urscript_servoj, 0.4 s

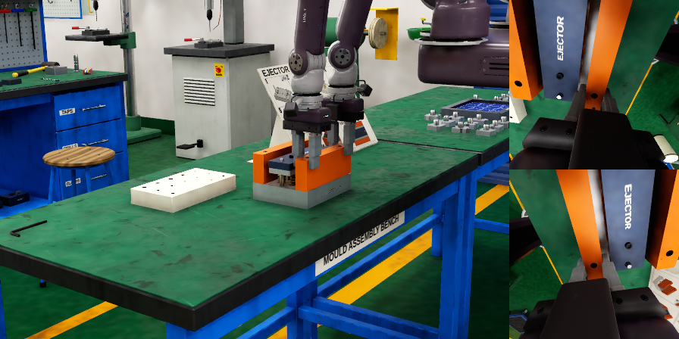R joints -29 46 39 80 -2 15 -58, 397 -4 101, 0 -1 -100, 100 -1 0, 30. L joints -7 40 44 87 -4 8 -79, 399 148 101, 1 1 -100, -100 1 -1, 30. Torso joints 904. Base. Camera -441 1491 487, 57 -78 -25, -81 -59 -2
servoj([-0.5095, 0.7990, 0.6828, 1.3883, -0.0428, 0.2691, -1.0101]) # right
rq_move(174) # right
servoj([-0.1286, 0.7037, 0.7705, 1.5249, -0.0647, 0.1355, -1.3874]) # left
rq_move(174) # left
set_torso([0.904])
set_base([0.000, 0.000, 0.0000])

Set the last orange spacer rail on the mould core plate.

servoj([-0.5031, 0.8080, 0.6863, 1.3863, -0.0386, 0.2617, -1.0294]) # right
rq_move(133) # right
servoj([-0.1231, 0.7235, 0.7647, 1.5101, -0.0537, 0.1403, -1.3951]) # left
rq_move(133) # left
set_base([0.000, 0.000, 0.0001])
